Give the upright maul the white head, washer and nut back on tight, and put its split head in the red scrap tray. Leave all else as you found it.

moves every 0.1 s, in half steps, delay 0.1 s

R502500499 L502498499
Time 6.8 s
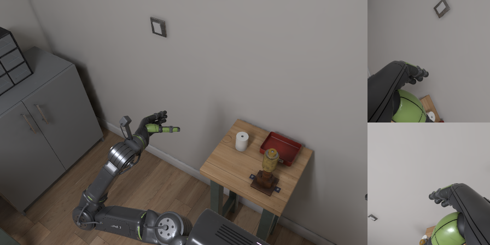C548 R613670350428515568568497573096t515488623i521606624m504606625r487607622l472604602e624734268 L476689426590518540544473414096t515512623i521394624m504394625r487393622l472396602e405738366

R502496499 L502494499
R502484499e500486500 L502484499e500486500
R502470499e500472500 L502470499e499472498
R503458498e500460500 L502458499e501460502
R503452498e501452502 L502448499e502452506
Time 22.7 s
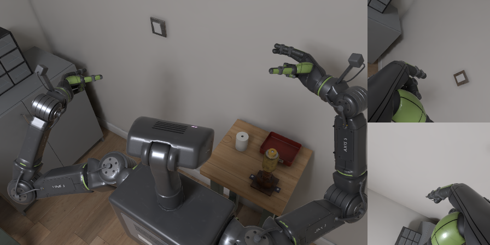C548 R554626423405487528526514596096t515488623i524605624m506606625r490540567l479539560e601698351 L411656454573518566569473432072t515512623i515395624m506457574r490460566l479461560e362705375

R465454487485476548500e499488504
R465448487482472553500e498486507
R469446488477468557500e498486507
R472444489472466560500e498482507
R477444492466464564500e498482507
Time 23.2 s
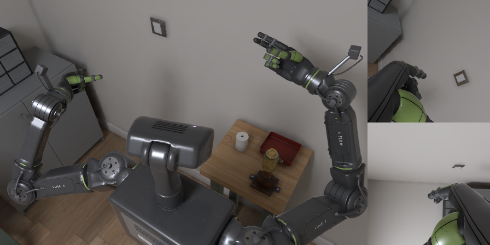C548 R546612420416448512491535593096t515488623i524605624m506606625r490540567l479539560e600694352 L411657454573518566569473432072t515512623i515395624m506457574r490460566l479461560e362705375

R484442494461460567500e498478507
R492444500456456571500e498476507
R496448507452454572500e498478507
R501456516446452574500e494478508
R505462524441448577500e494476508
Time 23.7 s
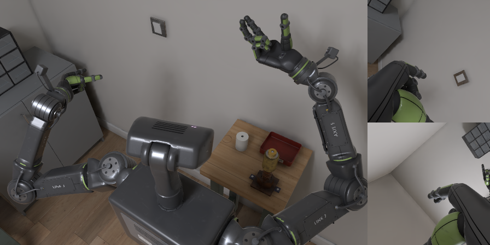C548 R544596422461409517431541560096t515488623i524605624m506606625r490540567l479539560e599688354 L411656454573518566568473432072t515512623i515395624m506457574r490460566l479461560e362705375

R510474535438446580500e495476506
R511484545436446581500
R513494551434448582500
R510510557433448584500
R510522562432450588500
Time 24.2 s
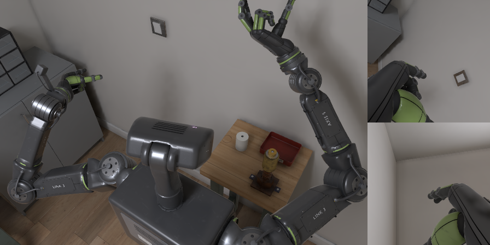C548 R549592436511425565401488503096t515488623i524605624m506606625r490540567l479539560e598681356 L411657454573518566569473432072t515512623i515395624m506457574r490460566l479461560e362705376

R506536563430454589500e493470504
R501548562429458591500e494468502
R496560559430462595500e491466505
R491572557430470597500e489468505
R485580550430478597500e485464506
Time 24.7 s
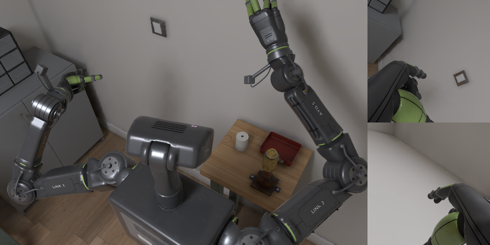C548 R549608455513498599449414504096t515488623i524605624m506606625r490540567l479539560e596673358 L411656454573518566569473432072t515512623i515395624m506457574r490460566l479461560e362704375

R481588541432486595500e485460504
R482598530431496593500e483458505
R484604517432508588500e483462505
R487608506432518582500e481464506
R492612494435528577500e480462504
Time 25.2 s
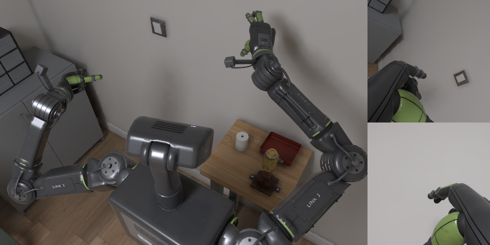C548 R542641464479560577536431563096t515488623i524605624m506606625r490540567l479539560e591662360 L411657454573518566569473432072t515512623i515395624m506457574r490460566l479461560e362705375

R499620484437538568500e480464504
R509626472436546558500e478466504
R522632462434554546500e477468507
R534630451439560532500e477470507
R543622442442564523500e477472507
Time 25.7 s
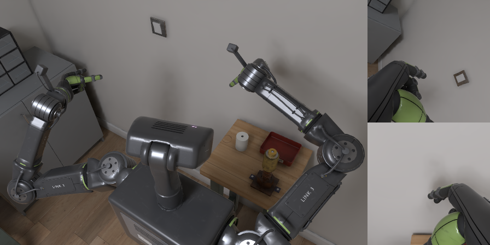C548 R545678454470583546585501552096t515488623i524605624m506606625r490540567l479539560e586653360 L411656454573518566569473432072t515512623i515395624m506457574r490460566l479461560e362704375

R549608434448564513500e477476507
R552590427454562507500e481480506
R549568425459560502500e481482506
R545552426463556496500e479482508
R541538432467550493500e481484507
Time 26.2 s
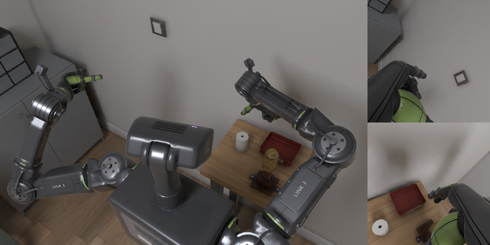C548 R558700436483596524598518496096t515488623i524605624m506606625r490540567l479539560e582649361 L411656454573518566569473432072t515512623i515395624m506457574r490460566l479461560e362705375

R536526437473544493500e485486504
R529518444477540492500e487490504
R525510451481534491500e487492506
R519506459485526492500e491492505
R514504469488520493500e493496504
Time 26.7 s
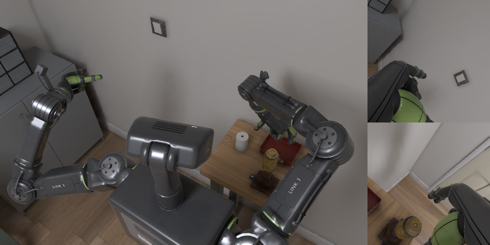C548 R566706420497600506590505456096t515488623i524605624m506606625r490540567l479539560e579645361 L411656454573518566569473432072t515512623i515395624m506457574r490460566l479461560e362705375

R512502478490514495500e493496504
R506500486495508497500
hold
R501498498
hold
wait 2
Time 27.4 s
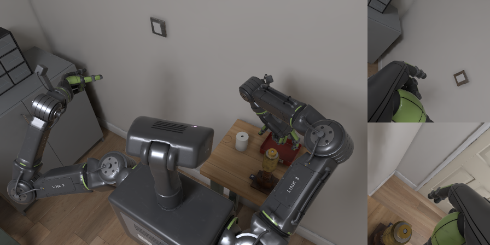C548 R568707415500600500585500448096t515488623i524605624m506606625r490540567l479539560e578644362 L411656454573518566569473432072t515512623i515395624m506457574r490460566l479461560e362705375

hold
hold
R503498497
hold
R501498498
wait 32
R501508498t500508501i500489501m500492500
R500516500t500512501i500485501m500488500e491498505
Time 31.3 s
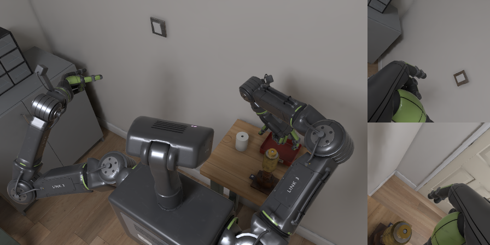C548 R568707415500600500585500448096t515488623i524605624m506606625r490540567l479539560e578644361 L411656454573518566569473432072t515512623i515395624m506457574r490460566l479461560e362705375

R501526502t500513501i500487500m500488500e484494509
R499534502t500512500i500489500m500488500e489502512
R501538502t500513500i500488500m500488500e498512513
R501538504t500513500i500487500m500488500
R501538504t500512500i500488500m500488500
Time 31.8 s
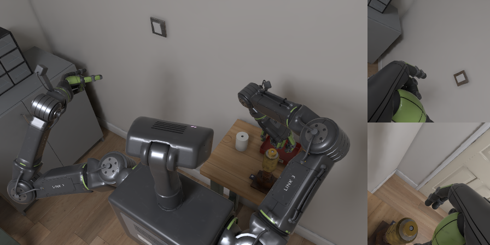C548 R568715416500600500585500448066t515506624i524585625m506588625r490540567l479539560e576645364 L411657454573518566569473432072t515512623i515395624m506457574r490460566l479461560e362705375

R501538502t500510500i500495500m500489500
R500534500t500503500i500497500m500495500
R500530500t500502500i500499500m500496500
R500522500i500498500r500500499
R501516498t500509499i499494499m500495499r500500497l500500498
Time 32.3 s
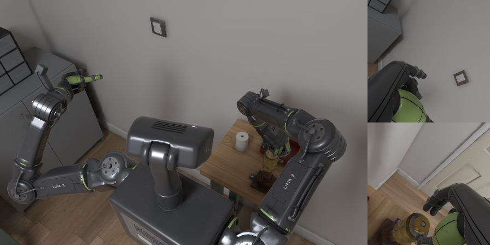C548 R568725417500600500585500448042t515518624i524574625m506575625r490540567l479539560e577650367 L411656454573518566569473432072t515512623i515395624m506457574r490460566l479461560e362705375

Rt500509500i500490500m500490500r500500499l501500500
R501500498t500511500i500489500m500489500r500500501
Rt500503500i500499500m500499500r500500501l500500501
Rt501513496i499496498m500497497r500501498l500500498
R501500498t502523492i498492496m500492495r500500497
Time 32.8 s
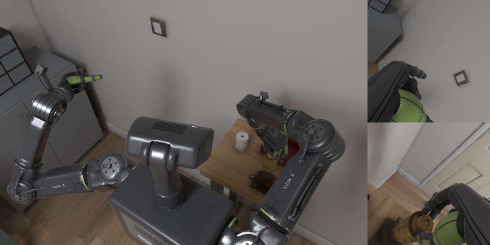C548 R568727417500600500585500448025t515526625i524565626m506566626r490540566l479539559e577651368 L411656454573518566569473432072t515512623i515395624m506457574r490460566l479461560e362705375

R501500498500496500500t502525491i498488496m500489495r500500497l501500497
R501498498500474500500t502524492i498486496m500487496r500500497l501501497
R501498498500448500500r500500497
R501498498500438500500r500500497l500500498e516482470
R501498498500436500500t501521493i499489497m500490497r500500497l500500498
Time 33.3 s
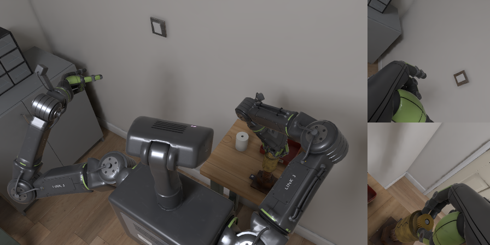C548 R568727417500600500596500472022t516529624i523565625m506565624r490540561l479540555e580649363 L411657454573518566568473432072t515512623i515395624m506457574r490460566l479461560e362705375

R501498498500436500500t500517495i499491498m500493498l500500498
R502498499500442500500r500501497l500501498
R502498499500464500500l500501498
hold
hold
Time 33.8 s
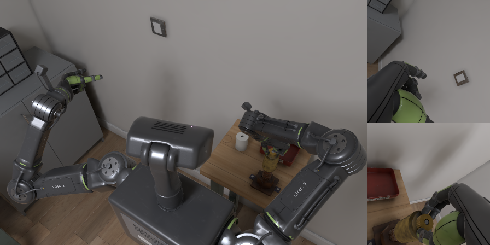C548 R568727417500600500598500518022t516528624i524566625m506566625r490541557l479541552e585648357 L411656454573518566568473432072t515512623i515395624m506457574r490460566l479461560e362705375

Rr499501499l500501499
hold
hold
Rt499517495r500502499
hold
hold
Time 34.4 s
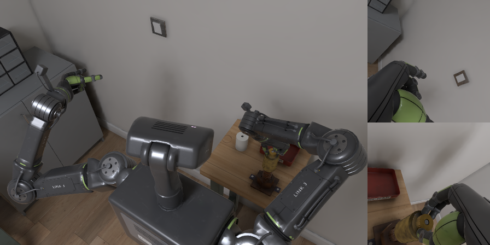C548 R568727417500600500598500518022t516528624i524565625m506566625r490543556l478542551e585648357 L411656454573518566569473432072t515512623i515395624m506457574r490460566l479461560e362705375

hold
hold
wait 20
R501500498500454500500e520494469
R501498498500410500500t499515496i499493498m499494498
R503498495500396500500t499516495i499492497m499493497e555512417
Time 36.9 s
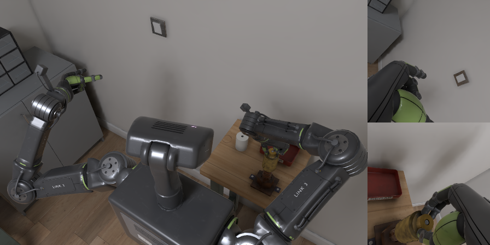C548 R567727418500600500595500531022t516528624i524565625m506566625r490543556l478542551e587647354 L411657454573518566569473432072t515512623i515395624m506457574r490460566l479461560e362705375

R503500497500396500500t499518495
R501498498500400500500t500521493i499489497m500490496
R499498498500404500500t500520494e538530429
R500498500500414500500
R502498499500426500500m500490497
